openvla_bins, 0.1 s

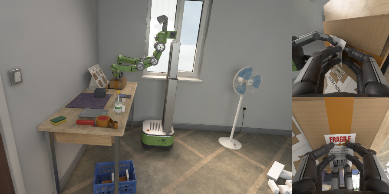R -365 -267 2315, -9 99 8, 99 9 -6, 28, tips 19 -22 147, 18 22 147, -18 22 147, -18 -22 147. L -367 -256 2254, 2 36 93, -10 93 -36, 1, tips 18 13 145, 18 -4 143, -18 -6 143, -18 10 144. Base. Camera 657, 6 -94 -33

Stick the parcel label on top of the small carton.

128 128 128 128 128 128 61 128 128 128 128 128 128 128 128 128 128 128 128 128 129 125 126 128 128 9 128 128 128 128 128 128 128 127 129 128 128 128 128 128 128
